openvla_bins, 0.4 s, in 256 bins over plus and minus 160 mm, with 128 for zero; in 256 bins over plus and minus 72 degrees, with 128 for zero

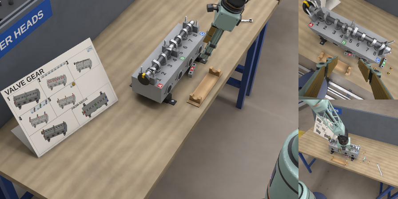R 245 -226 1903, -29 56 77, 19 -76 62, 84. Camera 1438, 0 -67 -74

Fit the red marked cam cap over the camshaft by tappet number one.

133 147 156 124 134 140 122
